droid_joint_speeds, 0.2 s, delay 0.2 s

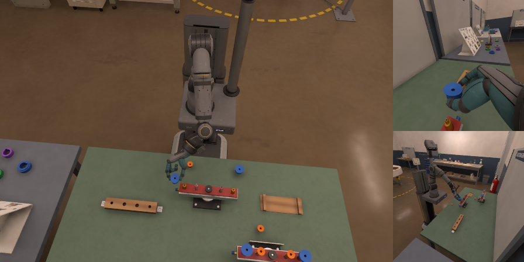R joints 22 5 30 130 84 -41 8, 519 -53 174, 77 6 -63, 8 -100 0, 15, tips 13 20 104, 12 58 105, 5 38 53. Torso joints 536. Base. Camera 900 58 1109, -54 -5 -84, -11 99 1

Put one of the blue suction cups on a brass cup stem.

[-0.02, 0.02, 0.00, 0.00, -0.01, -0.02, 0.02, 0.99, 0.000, 0.000, 0.000, 0.000, 0.000, 0.000, 0.000, 0.000, 0.000, 0.000, 0.000, 0.000, 0.00]
